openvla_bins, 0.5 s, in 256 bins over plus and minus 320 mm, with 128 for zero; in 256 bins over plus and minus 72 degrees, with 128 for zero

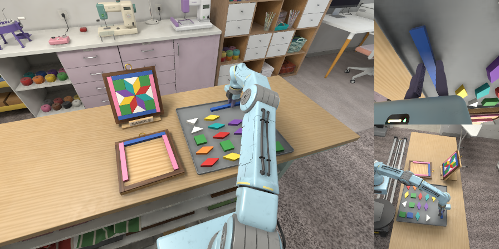R 254 -112 994, 0 71 70, 33 66 -67, 23. Base. Head -17 45. Camera 1507, 0 -71 -71

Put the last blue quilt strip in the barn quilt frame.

128 128 128 128 128 128 43 128 128 128 128 128
